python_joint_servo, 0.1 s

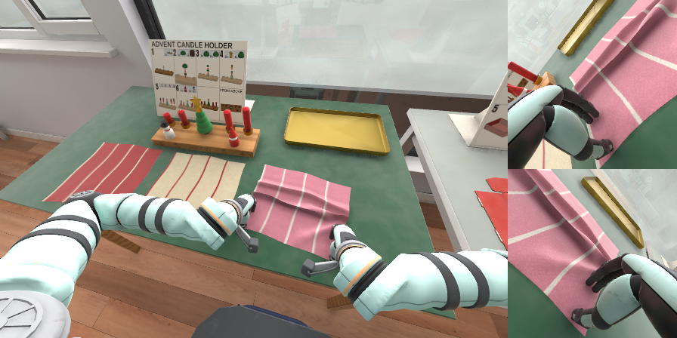R joints 65 46 -77 142 73 -137 157, 375 -101 12, 1 0 -100, 99 -10 1, 35, tips 12 16 104, 18 63 105, 3 64 105. L joints 50 53 -59 140 57 -114 116, 404 125 13, 2 0 -100, -99 11 -2, 34, tips 12 -16 104, 17 -63 105, 4 -63 105. Torso joints 158. Base. Head 15 38. Camera 198 23 504, 59 20 -78, 25 -97 -6
right.servo_j([1.137, 0.806, -1.344, 2.470, 1.277, -2.387, 2.741])
right.gripper.move(0.035)
right.move_thumb(0.012, 0.016, 0.104)
right.move_index(0.018, 0.063, 0.105)
right.move_middle(0.003, 0.064, 0.105)
left.servo_j([0.866, 0.918, -1.029, 2.450, 0.988, -1.991, 2.020])
left.gripper.move(0.034)
left.move_thumb(0.012, -0.016, 0.104)
left.move_index(0.017, -0.063, 0.105)
left.move_middle(0.004, -0.063, 0.105)
torso.move(0.158)
base.move(0.000, 0.000, 0.000)
head.move(0.263, 0.662)

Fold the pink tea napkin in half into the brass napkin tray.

right.servo_j([1.134, 0.806, -1.347, 2.466, 1.267, -2.382, 2.736])
right.gripper.move(0.012)
right.move_thumb(0.014, 0.037, 0.099)
right.move_index(0.017, 0.051, 0.103)
right.move_middle(0.003, 0.057, 0.104)
left.servo_j([0.863, 0.918, -1.032, 2.446, 0.976, -1.985, 2.017])
left.gripper.move(0.007)
left.move_thumb(0.014, -0.038, 0.099)
left.move_index(0.018, -0.049, 0.102)
left.move_middle(0.004, -0.056, 0.103)
head.move(0.265, 0.662)
